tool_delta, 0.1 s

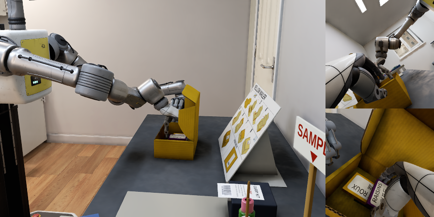R 61 464 1289, 1 100 8, 98 0 -18, 70, tips 12 9 134, 25 95 135, 7 96 135, -12 96 131. L 48 428 1434, -14 58 -80, 10 81 58, 23, tips 15 -31 135, 25 -70 135, 6 -71 135, -11 -71 131. Base. Camera 1275, 0 26 97, 100 1 0

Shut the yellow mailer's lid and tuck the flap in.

R500500500500500500501t500500500i500501500m500500501r500501500 L500504515500500500501t500500499i500500500m500500500r500499500 B500500500
